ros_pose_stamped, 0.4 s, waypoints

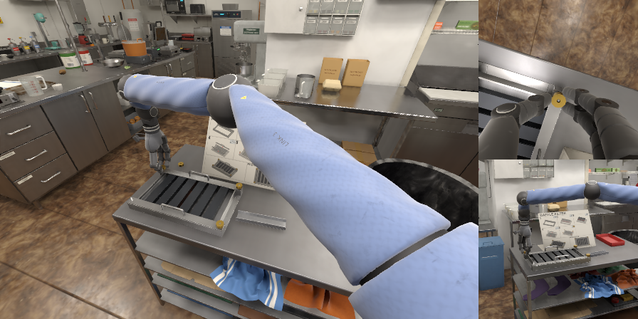R 937 214 63, 0 0 -100, 97 -22 0, 18, tips 0 -23 177, 15 17 179, -15 18 178. Head -9 35. Camera 146 -15 634, 80 -12 -58, -15 -99 0
pose: {position: {x: 0.9366, y: 0.2143, z: 0.0626}, orientation: {x: -0.782, y: -0.623, z: -0.003, w: 0.000}}
gripper: {position: 0.0183}
thumb: {thumb_x: 0.0000, thumb_y: -0.0232, thumb_z: 0.1770}
index: {index_x: 0.0152, index_y: 0.0170, index_z: 0.1788}
middle: {middle_x: -0.0152, middle_y: 0.0182, middle_z: 0.1784}
head: {pan: -0.154, tilt: 0.617}

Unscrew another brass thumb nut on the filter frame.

pose: {position: {x: 0.9361, y: 0.2134, z: 0.0634}, orientation: {x: -0.478, y: -0.878, z: -0.005, w: -0.002}}
gripper: {position: 0.0013}
thumb: {thumb_x: 0.0000, thumb_y: -0.0122, thumb_z: 0.1737}
index: {index_x: 0.0152, index_y: 0.0104, index_z: 0.1763}
middle: {middle_x: -0.0152, middle_y: 0.0106, middle_z: 0.1761}
